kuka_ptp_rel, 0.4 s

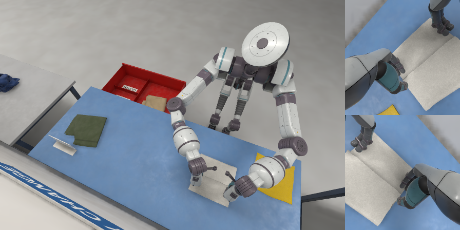R joints 106 28 -68 72 70 -97 32, 832 -134 860, -57 -7 -82, 81 11 -58, 32, tips 21 32 153, 30 84 155, 6 85 154. L joints 104 22 -63 69 65 -100 28, 839 90 859, -57 12 -81, -80 16 58, 32, tips 21 -32 153, 30 -84 155, 6 -84 154. Torso joints 363. Base. Camera 1148 -170 2011, -50 -21 -84, -36 93 -2

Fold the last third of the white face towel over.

R: PTP_REL {A1 1.03, A2 -0.89, A3 0.30, A4 -2.12, A5 0.07, A6 -0.53, A7 -1.20}
R: GRIP(32.2)
L: PTP_REL {A1 1.17, A2 -1.10, A3 0.23, A4 -2.35, A5 -0.02, A6 -0.36, A7 -1.14}
L: GRIP(31.6)
